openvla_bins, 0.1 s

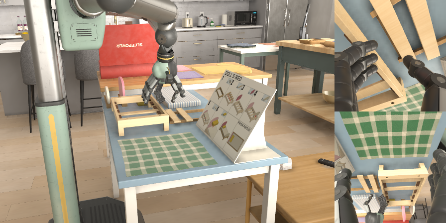R -13 -61 1194, -4 84 53, -96 11 -24, 126, tips 0 -75 145, 23 74 147, 0 74 147, -23 74 147. L 1 -61 1589, 4 95 30, 94 6 -33, 41, tips 0 30 145, 23 -28 146, 0 -28 146, -23 -29 146. Base. Camera 534, -3 -95 -31

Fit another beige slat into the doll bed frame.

128 128 128 128 128 128 255 128 128 128 128 128 128 128 128 128 128 128 128 137 127 130 128 113 123 83 128 128 128 128 128 128 128 128 128 128 128 128 128 128 128
